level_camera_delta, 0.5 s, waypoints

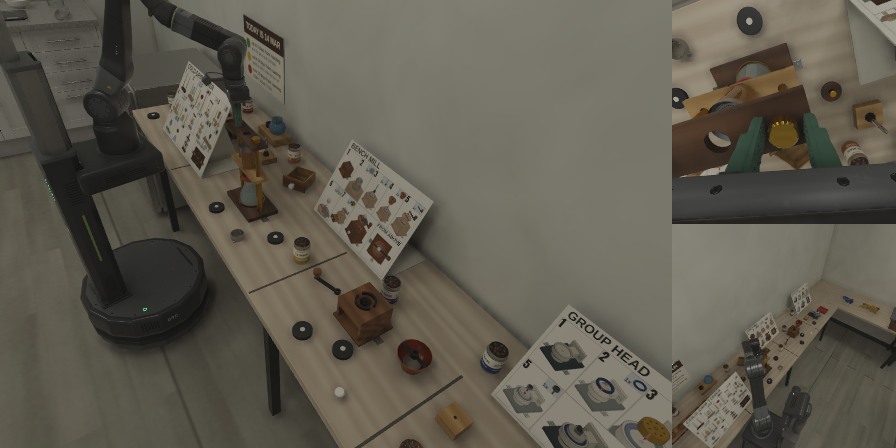R -295 668 1337, -1 100 1, -36 -1 93, 36. Base. Camera 982, 4 64 77, 100 -7 0

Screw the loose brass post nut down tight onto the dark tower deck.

R500500500500380500500 B500500500
